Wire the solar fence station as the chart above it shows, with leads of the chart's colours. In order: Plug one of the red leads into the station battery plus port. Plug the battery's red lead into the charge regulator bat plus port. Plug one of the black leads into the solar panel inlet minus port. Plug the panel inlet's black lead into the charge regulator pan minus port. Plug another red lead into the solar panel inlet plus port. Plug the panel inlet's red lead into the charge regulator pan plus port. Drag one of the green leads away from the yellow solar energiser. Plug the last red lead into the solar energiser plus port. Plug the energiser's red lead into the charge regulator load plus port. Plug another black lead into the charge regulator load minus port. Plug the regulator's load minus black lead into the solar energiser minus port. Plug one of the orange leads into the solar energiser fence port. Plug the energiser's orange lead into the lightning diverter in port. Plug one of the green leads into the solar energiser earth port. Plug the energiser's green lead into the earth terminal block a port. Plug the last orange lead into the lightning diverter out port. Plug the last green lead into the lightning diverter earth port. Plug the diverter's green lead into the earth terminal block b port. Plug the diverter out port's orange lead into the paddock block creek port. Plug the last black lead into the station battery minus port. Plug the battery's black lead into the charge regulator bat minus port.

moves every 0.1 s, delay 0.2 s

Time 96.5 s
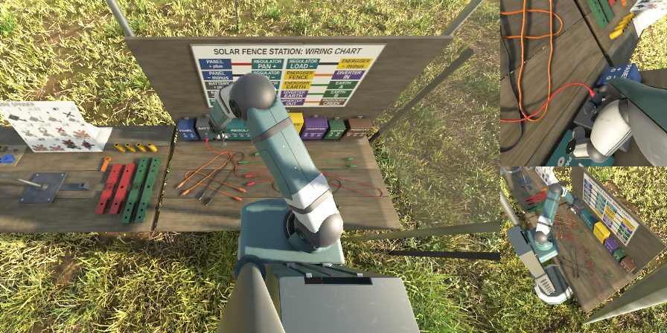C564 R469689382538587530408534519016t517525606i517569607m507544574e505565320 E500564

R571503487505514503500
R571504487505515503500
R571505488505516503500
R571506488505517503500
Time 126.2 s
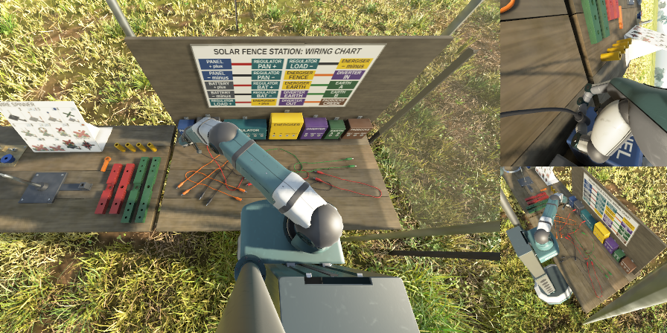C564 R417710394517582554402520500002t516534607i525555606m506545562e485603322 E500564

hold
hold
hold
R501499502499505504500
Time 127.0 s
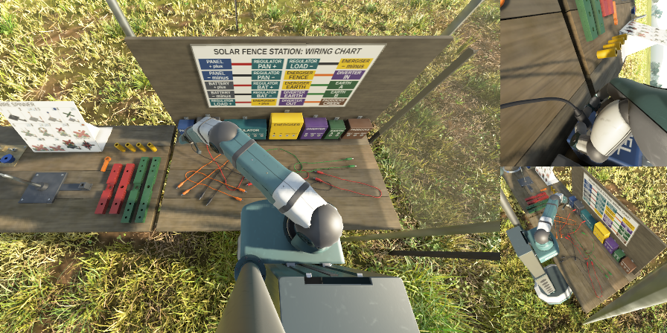C564 R418710395516584553401515506003t517533607i519556607m507545562e486603322 E500564

R499496507
Rt501510495i502490493
Rt500512494i502488492
Rt500515492i503486490
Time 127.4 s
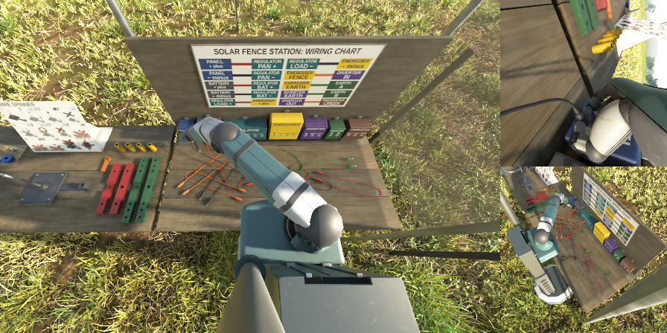C564 R417710398516584552401513509003t519533607i519556606m507545563e486604323 E500564

R501499503t500517491i503484489
Rt501519489i502483488
R500499502t501521488i503481487
R499499496
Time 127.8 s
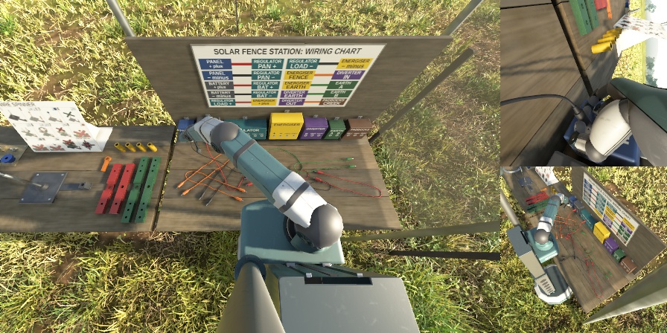C564 R418710398516584552401513509002t519534606i520556605m507545563e486604323 E500564

R499499491500499500500i504482488
R500500491
Rt502517491i503484490m500500499
Rt502513493i503488492m500501498
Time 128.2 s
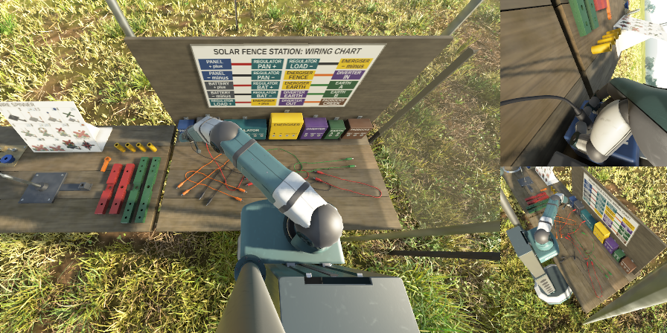C564 R417709396515584552401513508001t518534606i519555605m507545563e486603322 E500564

Rt502509496i502491495
Rt501507496i501492496
R500501501498500497500m500499501
R499503501495500495500
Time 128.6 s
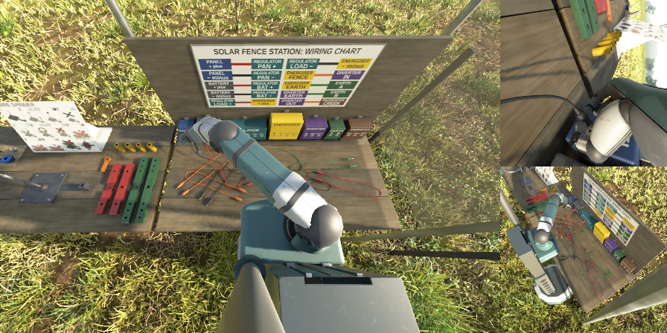C564 R418709395515584552401513508002t518534606i519556605m507546561e486602322 E500564

R499505502494499494500
R499504501495499494500
hold
Rt501508496i502491495m500500501
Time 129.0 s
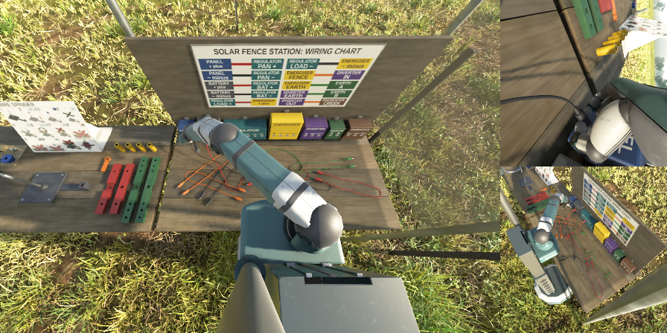C564 R417711396520586548402519507002t518534606i519556606m507545562e486606322 E500564

R501500500
hold
hold
hold
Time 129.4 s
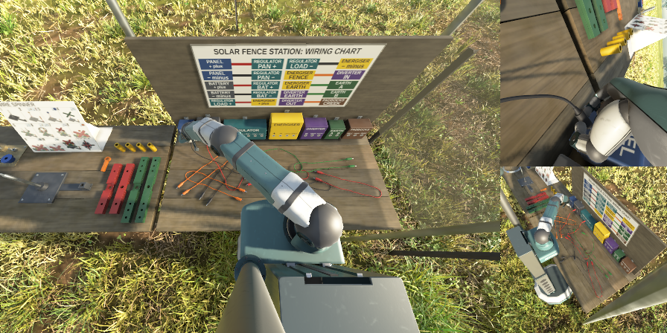C564 R417711396522586546403522506002t518534606i519556606m507545563e486608323 E500564

R501499500503502505500
R501499501506504510500
R501498504505504508500
R501499507
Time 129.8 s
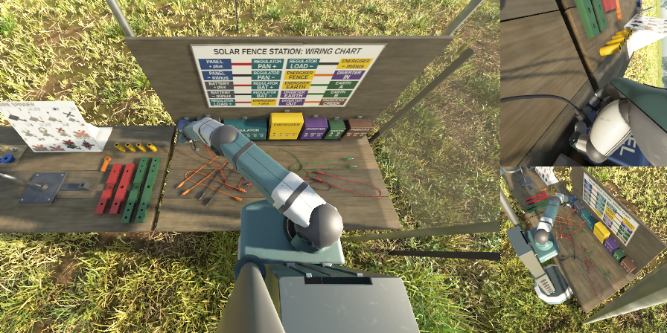C564 R417711396522586546403522506002t518534606i519556606m507545563e486607322 E500564

R500499508
R499497507500501500500
R499496506t500511494i501490495
Rt500514492i502488493
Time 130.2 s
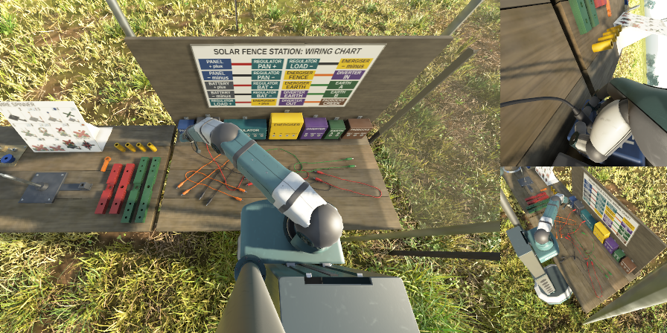C564 R418711398516585550401513511002t519534606i519556606m507545563e486606323 E500564

R501498505t500516491i503486492
Rt500518490i503484491
Rt501519488i504483489
Rt501520487i504483489
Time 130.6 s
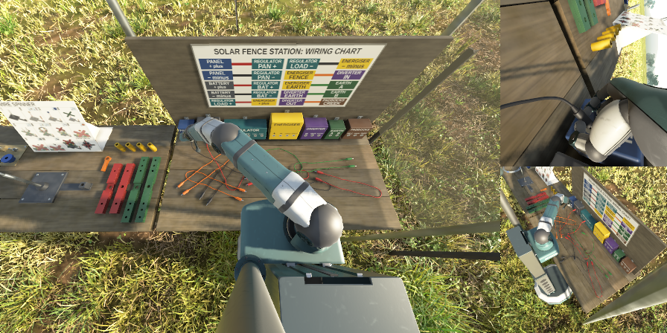C564 R418711399517585550401513511002t520534606i519556605m507545563e487606324 E500564

R498500499t502517490i503486492
Rt501513493i502489494
Ri502489494
R500500498t501515492i503487493
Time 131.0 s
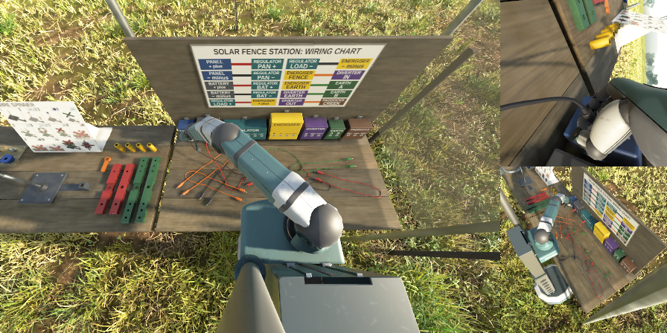C564 R418710399516585550401512512000t519540604i520550604m507545562e487606323 E500564

R501500493500499500500
R501499489i503487492
Rt501517490i503486490
hold
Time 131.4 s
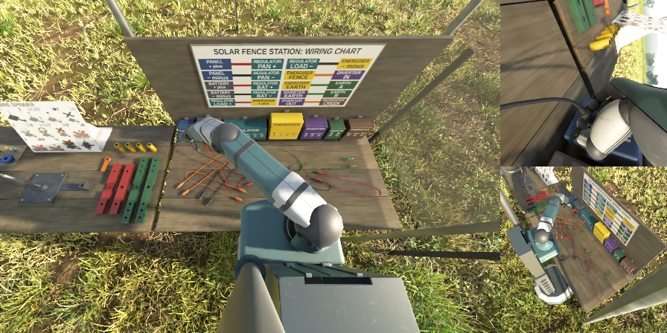C564 R417710398516585550401512511000t519540606i520549606m507545562e486605323 E500564

R500500500
Rt501515491i502488492
R500500495499501501500t501511493i502491494m500500499
R499502481497503503500
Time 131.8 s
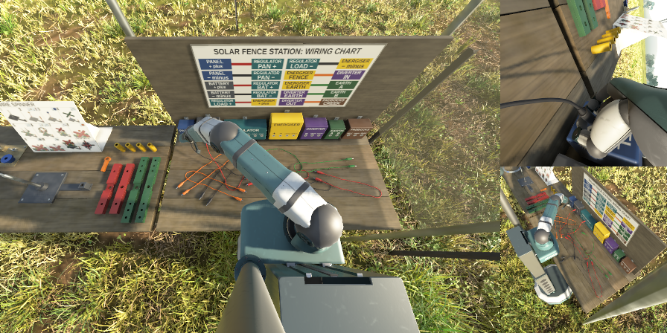C564 R417710396516585550401512511000t519541606i520549607m507545563e486604322 E500564

R497507464494505506500m499500500
R495517450490510509500m500500501
R495526450488513510500t501512493
R497529468491509507500t501514491i502488492
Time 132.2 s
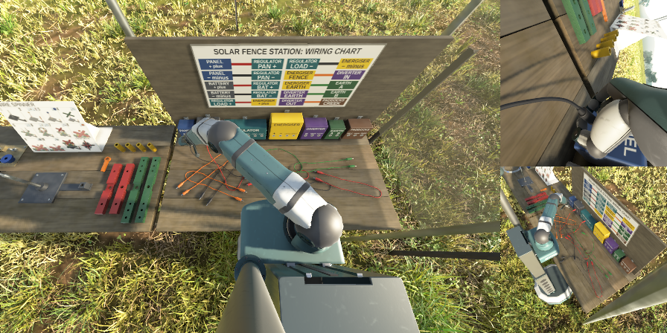C564 R417711388514588546401508514000t519540606i519550607m506545562e485600320 E500564

R499526487496505504500t502516489i503486490
R499519497t502517488i503486489
R499512499t501513492i502489493m500500499
Rt501511494i502491494
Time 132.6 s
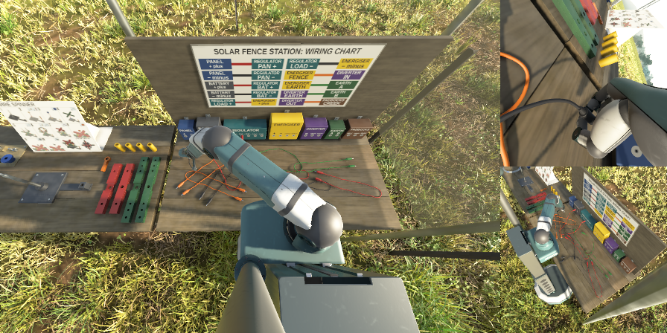C564 R415721375510594534403501526000t519541606i520550607m507545563e482603317 E500564

Rm500499500
Rm500500501
hold
Rt501510494i502492495m500500501
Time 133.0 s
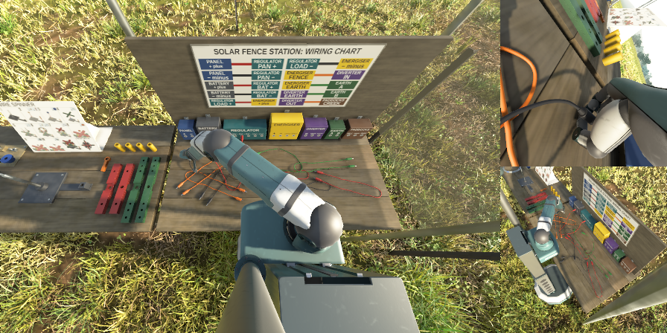C564 R415726374509594533404500527000t518540606i519550607m507545562e481606317 E500564

Rt500501498i500502498m500500502
Rt499489501i498516501m500500505
Rt498480501i497522501m500499510
Rt498480501i497521501m499499509
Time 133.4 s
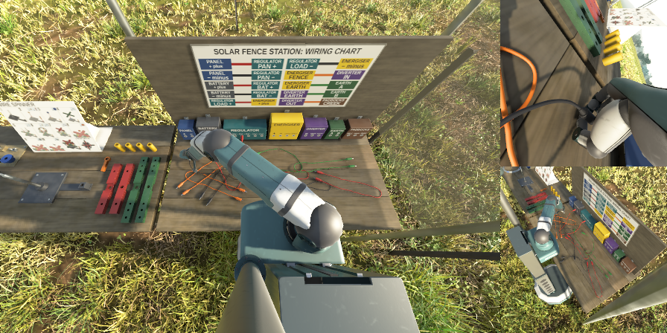C564 R415725374509594533404500527000t518540606i519550607m507545563e481606317 E500564

Rt499488501m499499507
Rt500496499i500504499m500500503
Rt500499499m500500501
R500499500
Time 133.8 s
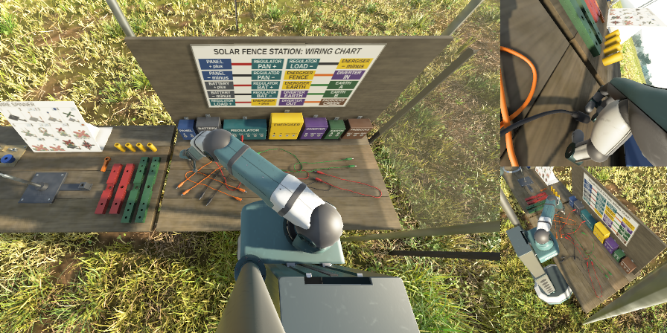C564 R415725374509594533404500527024t516520607i516574608m506544574e481606317 E500564

R500494500
R501487500
R501479499
R500472499
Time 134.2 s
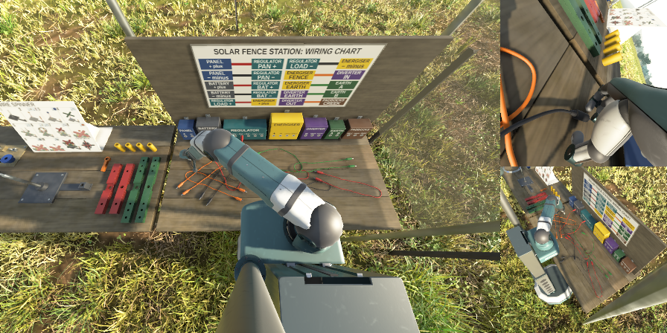C564 R415725374509594533404500527025t516519606i517575607m506544575e481605317 E500564

R499465499
R500463500
R500467500
R501475500
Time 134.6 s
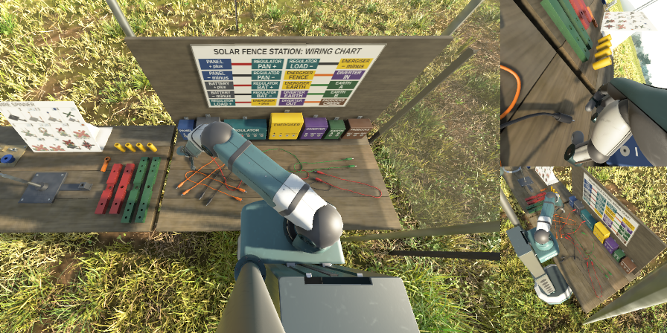C564 R415716374509594533404500527025t516519606i517574607m506544575e482595316 E500564

R500487500
hold
hold
R499511499506493499500t500504500i500496500
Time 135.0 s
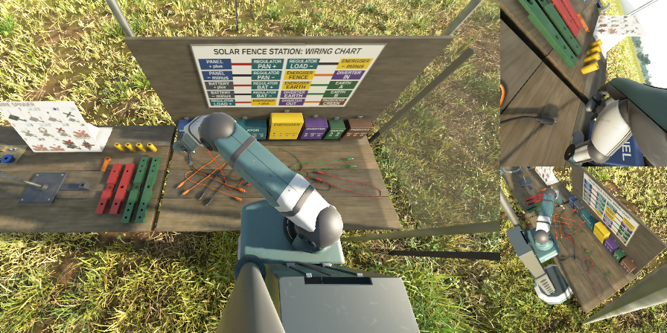C564 R415703374509594533404500527025t516519606i517575607m506544575e484587315 E500564

R497524499513487498500
R497538499517484498500i500496501
R497544499517485498500i500497501
R498540499513489499500t500503500
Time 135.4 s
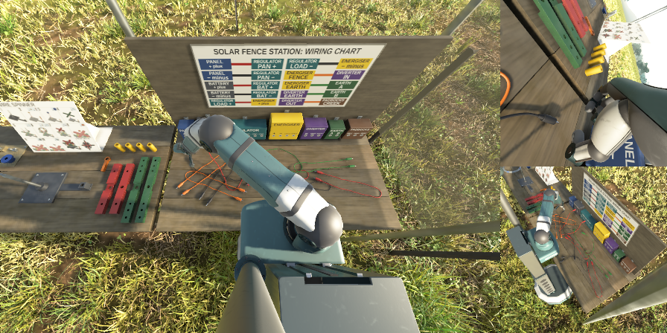C564 R414708374507591542402499518021t516522606i517572607m506544575e483590315 E500564

R499530499507494499500t501504499i501495498m500500499
R500519499503498500500t501501500i500499500
R500512499t501504499i501494498m500500498
Rt500499501i500502501m500500501
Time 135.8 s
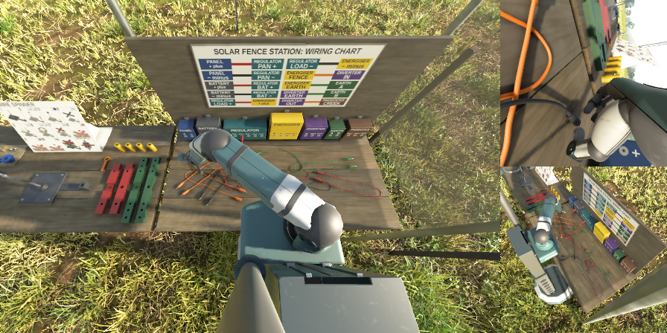C564 R413722375501582558400500502017t516525606i517569608m506544574e480605316 E500564

R500502499m500500501
hold
hold
R500502500t500498500
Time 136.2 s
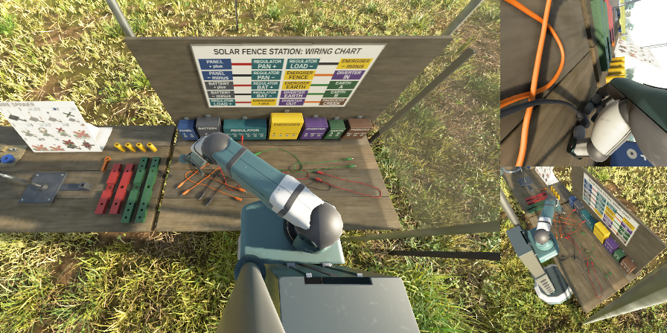C564 R413726374500581559400500501014t517526606i518567607m506544574e480608316 E500564

R501503500i499502500
R501504500
Ri499502501
hold
Rt501499501i499502502
Rt501503501i500497502
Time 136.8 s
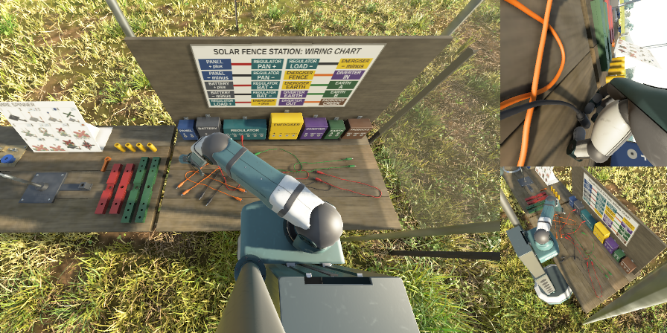C564 R413726374500581559400499501016t516525606i517568607m506544574e479608316 E500564

R501503500t501504501i500496501
Ri500496500
Rt501503500i501495500
Rt501503500i501495500
Ri501495500
